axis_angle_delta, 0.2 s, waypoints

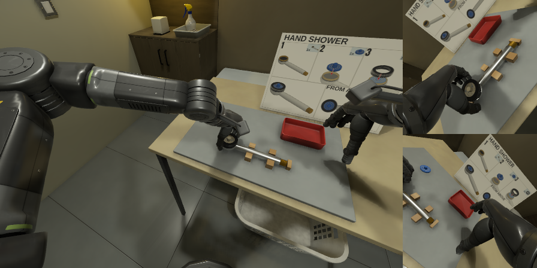R 490 -232 140, 0 0 -100, 100 0 0, 96, tips 15 -12 123, 21 106 124, 4 106 125, -13 107 122, -28 104 102. L 519 28 49, 0 1 -100, -84 55 1, 68, tips 15 -5 124, 21 -89 126, 4 -88 126, -12 -89 122, -28 -90 109. Base. Camera 172 20 429, 67 20 -71, 23 -97 -4

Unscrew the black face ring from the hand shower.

right position: 0.0 0.0 0.0; rotation: -0.75 0.65 -0.14 0.1; thumb: 0.0 0.0 0.0; index: 0.0 0.0 0.0; ring: 0.0 0.0 0.0
left position: 0.2 0.1 0.0; rotation: -0.03 0.02 -1.00 19.5; thumb: 0.0 0.0 0.0; index: 0.0 0.0 0.0; middle: 0.0 0.0 0.0; ring: 0.0 0.0 0.0; little: 0.0 -0.1 0.0
base: 0.0 0.0 0.0
